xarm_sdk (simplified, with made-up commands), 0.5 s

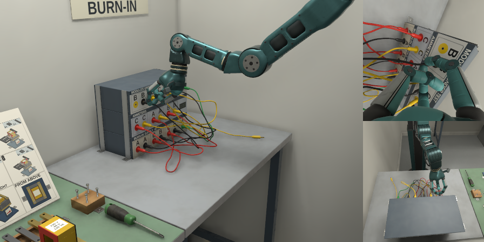R 682 109 1058, 64 17 -75, 77 -14 62, 18, tips 0 30 106, 10 6 150, -10 6 150. Base. Camera -133 1079 1441, 55 -77 -34, -82 -58 -1
arm.set_servo_cartesian([681.7, 108.6, 1057.5, 140.2, -12.9, 90.3])
arm.set_gripper_position(104)
arm.move_thumb(0.0, 29.5, 106.1)
arm.move_index(9.8, 5.6, 149.6)
arm.move_middle(-9.7, 5.6, 149.7)
base.move(0.0, 0.0, 0.0)

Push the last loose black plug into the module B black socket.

arm.set_servo_cartesian([699.6, 109.1, 1059.9, 140.2, -12.9, 90.3])
arm.set_gripper_position(114)
arm.move_index(-11.1, -6.3, 133.8)
arm.move_middle(11.2, -6.3, 133.9)
base.move(0.1, 0.0, 0.0)
